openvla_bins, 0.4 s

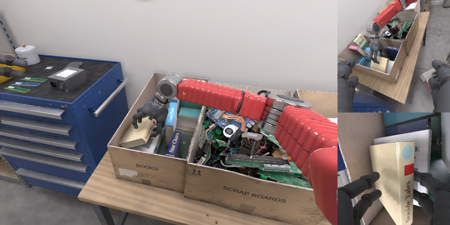R -97 60 744, -44 63 64, 85 52 7, 50, tips 18 -31 147, 18 35 146, -18 35 146, -18 -31 147. L -318 -36 355, 77 27 58, 14 81 -57, 126, tips 18 74 147, 18 -74 147, -18 -74 147, -18 74 147. Camera 688, 0 -80 -60

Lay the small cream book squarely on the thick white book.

127 137 136 124 138 114 131 128 123 128 128 132 128 128 132 128 128 123 128 128 128 128 128 128 128 255 128 128 128 128 128 128 128 128 128 128 128 128
